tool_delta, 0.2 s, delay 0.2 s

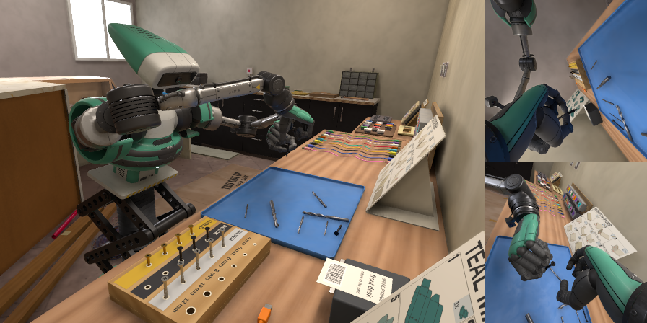R 160 226 859, 4 99 16, 87 -12 49, 12, tips 17 28 106, 17 66 108, 6 44 74, -10 40 66, -21 39 59. L 154 260 896, 41 34 -85, 90 0 44, 0, tips 18 -38 106, 20 -54 107, 7 -45 64, -10 -41 58, -22 -42 52. Base. Camera 426, 1 32 95, 100 -4 0

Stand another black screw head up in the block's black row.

R502504500500500498501t500500500i500499500m500500500r500500500l500500499 L499500500500499501500t500498498i500503499m500500501r500500500l501501501 B500500500
